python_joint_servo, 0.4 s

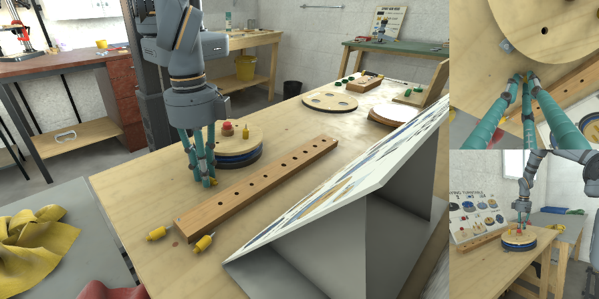R joints 53 -34 51 98 -2 30 -33, 557 -249 875, 10 2 -100, -2 100 1, 21. Torso joints 818. Base. Camera 912 -472 1213, -66 52 -54, 63 77 -3
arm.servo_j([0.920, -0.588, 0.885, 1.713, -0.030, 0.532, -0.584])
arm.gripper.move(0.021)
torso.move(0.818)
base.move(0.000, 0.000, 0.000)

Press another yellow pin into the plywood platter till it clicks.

arm.servo_j([0.923, -0.589, 0.860, 1.718, -0.024, 0.553, -0.595])
arm.gripper.move(0.011)
